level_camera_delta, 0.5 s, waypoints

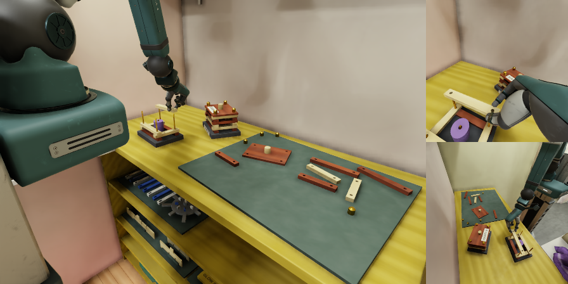R -155 288 942, -34 88 33, 76 6 64, 8, tips 15 29 125, 16 58 125, 7 45 63. Base. Camera 424, 0 42 91, 100 1 0

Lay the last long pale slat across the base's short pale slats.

R500515500500500500492t502510497i501492498m500500500 B500500500
